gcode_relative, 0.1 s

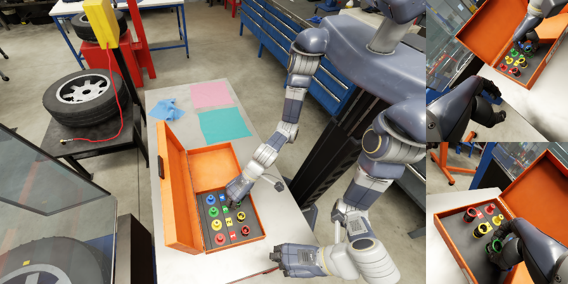R 445 129 68, 2 1 -100, 93 38 2, 22, tips 15 26 124, 24 62 125, 6 64 125, -10 43 56, -22 42 51. L 376 358 144, 0 0 -100, -90 43 0, 33, tips 15 -23 125, 23 -71 126, 7 -71 125, -10 -40 66, -22 -39 60. Base. Camera 609 397 817, -16 -61 -77, -97 26 -1

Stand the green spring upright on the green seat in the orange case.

T1 G91 G1 X0.1 Y-0.2 Z-2.1 A0.0 B0.0 C0.0 S6.4
T2 G91 G1 X0.0 Y0.0 Z0.0 A0.0 B0.0 C0.0 S32.9
